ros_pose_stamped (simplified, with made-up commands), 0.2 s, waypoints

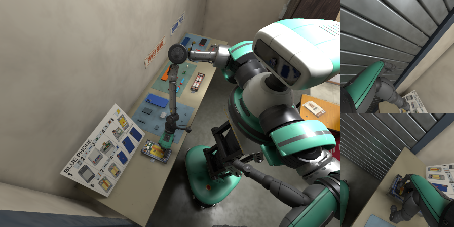R 391 -38 34, -3 -4 -100, 56 83 -4, 37, tips 15 12 112, 15 85 113, 6 44 74, -10 40 66, -21 39 59. L 329 321 687, 73 -55 -40, -61 -79 -4, 96, tips 15 12 123, 21 -106 124, 4 -106 125, -13 -107 122, -28 -104 102. Base. Camera 432 341 1000, -8 -55 -83, -98 17 -2
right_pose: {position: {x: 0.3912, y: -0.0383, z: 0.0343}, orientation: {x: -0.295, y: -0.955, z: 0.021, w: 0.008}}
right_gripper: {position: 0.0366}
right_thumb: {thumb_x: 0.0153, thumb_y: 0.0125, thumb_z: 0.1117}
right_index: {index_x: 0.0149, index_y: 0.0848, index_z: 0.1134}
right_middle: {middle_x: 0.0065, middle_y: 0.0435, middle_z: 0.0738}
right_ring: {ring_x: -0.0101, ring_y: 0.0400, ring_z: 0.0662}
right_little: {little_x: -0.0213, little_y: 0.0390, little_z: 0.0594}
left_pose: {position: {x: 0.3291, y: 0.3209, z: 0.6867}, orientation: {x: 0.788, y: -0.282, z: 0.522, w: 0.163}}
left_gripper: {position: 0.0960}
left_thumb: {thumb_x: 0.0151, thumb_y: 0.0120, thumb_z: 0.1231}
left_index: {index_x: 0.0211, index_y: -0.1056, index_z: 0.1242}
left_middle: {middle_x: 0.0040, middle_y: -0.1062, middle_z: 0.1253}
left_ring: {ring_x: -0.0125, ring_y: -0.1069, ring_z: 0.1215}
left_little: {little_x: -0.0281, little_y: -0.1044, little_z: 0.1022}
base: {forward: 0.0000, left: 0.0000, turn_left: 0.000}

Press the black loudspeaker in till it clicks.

right_pose: {position: {x: 0.3903, y: -0.0432, z: 0.0393}, orientation: {x: -0.295, y: -0.955, z: 0.039, w: 0.011}}
right_gripper: {position: 0.0291}
right_thumb: {thumb_x: 0.0158, thumb_y: 0.0174, thumb_z: 0.1069}
right_index: {index_x: 0.0157, index_y: 0.0776, index_z: 0.1078}
right_middle: {middle_x: 0.0065, middle_y: 0.0437, middle_z: 0.0731}
right_ring: {ring_x: -0.0102, ring_y: 0.0399, ring_z: 0.0663}
right_little: {little_x: -0.0210, little_y: 0.0390, little_z: 0.0594}
left_pose: {position: {x: 0.3330, y: 0.3203, z: 0.6867}, orientation: {x: 0.789, y: -0.281, z: 0.522, w: 0.164}}
left_thumb: {thumb_x: 0.0150, thumb_y: 0.0120, thumb_z: 0.1231}
base: {forward: -0.0004, left: 0.0000, turn_left: 0.000}
